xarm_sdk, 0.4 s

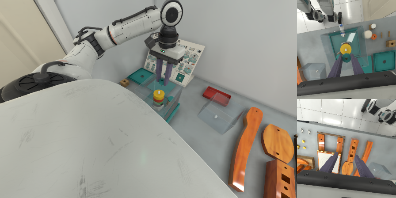R 470 -298 259, 20 6 -98, -28 96 0, 67. L 405 353 240, 0 0 -100, -23 97 1, 33. Base. Head 54 49. Camera 116 63 569, 38 53 -75, 81 -58 0
right.set_servo_cartesian([469.7, -298.1, 259.0, 179.7, 12.2, -163.9])
right.set_gripper_position(448)
left.set_servo_cartesian([404.7, 352.7, 239.7, 179.7, -0.1, -166.7])
left.set_gripper_position(219)
base.move(0.0, 0.0, 0.0)
head.move(54.4, 48.9)

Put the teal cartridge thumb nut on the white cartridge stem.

right.set_servo_cartesian([469.5, -298.1, 259.2, 179.7, 12.3, -163.9])
left.set_servo_cartesian([388.6, 348.2, 198.6, 179.6, 0.0, -166.9])
left.set_gripper_position(0)
